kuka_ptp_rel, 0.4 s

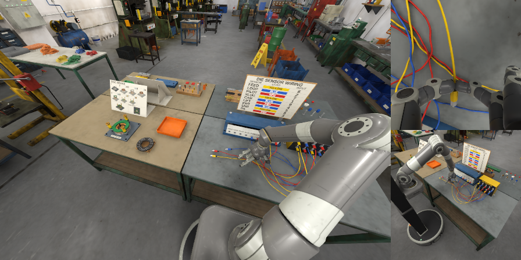R joints 37 49 36 110 -66 43 -89, 579 -90 66, 5 -7 -100, -39 92 -9, 0, tips 0 -14 158, 30 105 172, 0 8 160, -30 99 174. Torso joints 841. Base. Camera 15 179 889, 64 19 -74, 29 -96 0

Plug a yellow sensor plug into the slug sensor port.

PTP_REL {A1 -12.52, A2 5.27, A3 -3.59, A4 -16.18, A5 2.14, A6 10.51, A7 9.81}
SET_middle({middle_x 0.0, middle_y -1.1, middle_z 0.1})
SET_ring({ring_x 0.0, ring_y -3.6, ring_z 2.0})
